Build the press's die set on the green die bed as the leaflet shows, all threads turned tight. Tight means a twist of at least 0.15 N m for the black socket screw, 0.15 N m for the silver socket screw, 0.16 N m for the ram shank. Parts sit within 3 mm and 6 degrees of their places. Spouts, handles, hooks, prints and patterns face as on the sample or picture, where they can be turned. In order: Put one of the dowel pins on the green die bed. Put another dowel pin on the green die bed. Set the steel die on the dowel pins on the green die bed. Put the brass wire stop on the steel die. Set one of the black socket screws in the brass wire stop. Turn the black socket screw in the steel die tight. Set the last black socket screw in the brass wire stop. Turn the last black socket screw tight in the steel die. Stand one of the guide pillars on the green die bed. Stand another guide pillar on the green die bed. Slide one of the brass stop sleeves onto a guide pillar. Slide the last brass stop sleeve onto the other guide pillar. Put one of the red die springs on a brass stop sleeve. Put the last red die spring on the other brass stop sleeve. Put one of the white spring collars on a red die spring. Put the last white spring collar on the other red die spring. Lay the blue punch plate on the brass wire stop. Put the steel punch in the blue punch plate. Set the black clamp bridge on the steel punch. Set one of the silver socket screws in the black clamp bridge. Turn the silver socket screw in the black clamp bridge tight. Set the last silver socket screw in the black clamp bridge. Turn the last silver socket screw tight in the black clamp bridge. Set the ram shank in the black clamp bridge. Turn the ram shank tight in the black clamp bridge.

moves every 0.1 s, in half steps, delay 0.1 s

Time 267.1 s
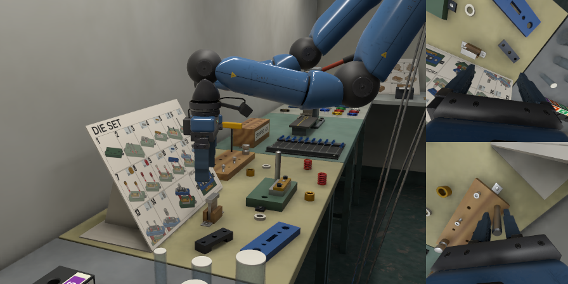C514 R495599580500600500411500455030e572516580 L497577472500600500489500401094e576528472

R500536500501500502470
R500518500
R500504500500500500500
hold
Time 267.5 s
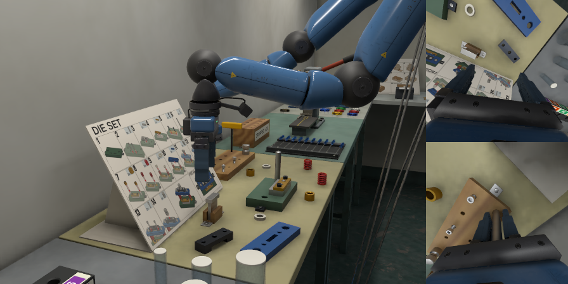C514 R495606580500600500411500455019e566511580 L497577472500600500489500401094e576528472

hold
hold
R502500499
R502484499
R502462499
